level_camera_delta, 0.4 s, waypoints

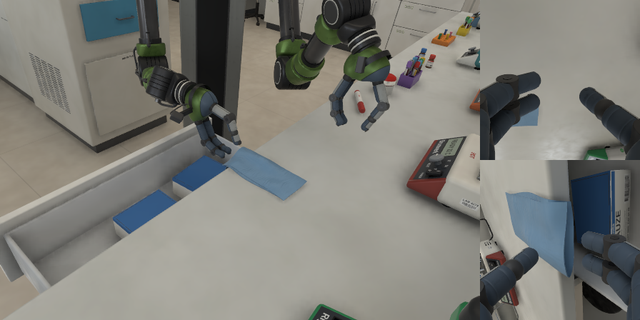R 6 432 638, 62 59 -52, -46 81 37, 40, tips 0 -29 145, 12 28 147, -12 28 147. L 272 342 627, -5 95 -30, 76 -16 -63, 36, tips 0 27 146, 12 -26 146, -12 -26 147. Camera 616, 4 60 80, 100 -7 0

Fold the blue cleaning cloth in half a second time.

R501521500500500498499t500500501i500500500m500500500 L500501500500500500501t500501500i500500500m500499500
